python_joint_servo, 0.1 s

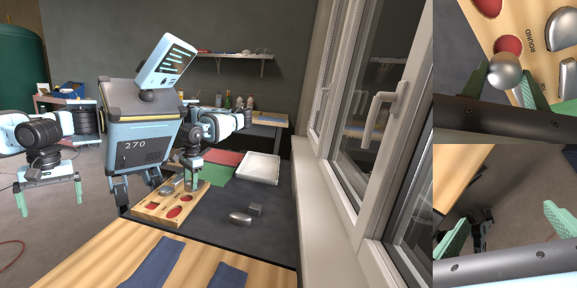R joints 130 75 -88 121 -85 96 -134, 429 -367 123, 0 0 -100, 0 -100 0, 110. L joints 132 24 -97 111 95 -85 -4, 449 63 86, 1 2 -100, -100 0 -1, 49. Torso joints 291. Base. Camera 1093 -316 488, -76 58 -30, 59 80 7
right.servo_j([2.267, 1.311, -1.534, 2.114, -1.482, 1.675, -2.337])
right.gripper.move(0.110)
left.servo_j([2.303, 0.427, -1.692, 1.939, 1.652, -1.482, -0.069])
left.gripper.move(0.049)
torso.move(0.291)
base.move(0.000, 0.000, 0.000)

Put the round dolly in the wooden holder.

right.servo_j([2.263, 1.312, -1.537, 2.115, -1.485, 1.670, -2.337])
left.servo_j([2.273, 0.380, -1.716, 1.917, 1.618, -1.451, -0.042])
left.gripper.move(0.039)
torso.move(0.293)
